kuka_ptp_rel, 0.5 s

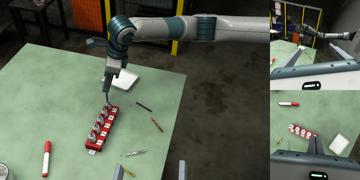R joints 72 13 -61 77 -122 96 32, 751 -27 148, 24 10 -97, 38 -93 0, 5. L joints 9 43 27 118 -54 82 -21, 459 309 338, 23 -97 -7, -90 -24 36, 128. Torso joints 759. Camera 384 568 858, 27 -64 -72, -92 -39 0

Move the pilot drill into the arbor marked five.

R: PTP_REL {A1 -0.51, A2 0.02, A3 -0.31, A4 -0.28, A5 -0.33, A6 -0.73, A7 -0.19}
R: GRIP(0.0)
